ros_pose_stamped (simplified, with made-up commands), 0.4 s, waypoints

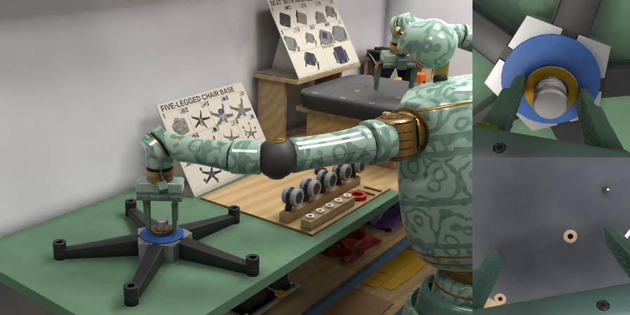R 477 -330 274, 18 -14 -97, -64 -77 0, 110. L 506 655 72, 1 0 -100, 75 66 1, 54. Base. Camera -673 1587 758, 66 -67 -32, -71 -70 0
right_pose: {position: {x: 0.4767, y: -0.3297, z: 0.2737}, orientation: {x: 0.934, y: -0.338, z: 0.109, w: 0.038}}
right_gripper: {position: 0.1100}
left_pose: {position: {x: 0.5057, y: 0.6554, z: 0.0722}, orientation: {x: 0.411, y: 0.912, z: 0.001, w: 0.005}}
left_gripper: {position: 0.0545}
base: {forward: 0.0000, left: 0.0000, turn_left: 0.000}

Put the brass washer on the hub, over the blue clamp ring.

right_pose: {position: {x: 0.4770, y: -0.3296, z: 0.2735}, orientation: {x: 0.934, y: -0.338, z: 0.109, w: 0.038}}
left_pose: {position: {x: 0.5061, y: 0.6555, z: 0.0716}, orientation: {x: 0.411, y: 0.912, z: 0.001, w: 0.005}}
left_gripper: {position: 0.0705}
base: {forward: 0.0000, left: -0.0001, turn_left: 0.000}
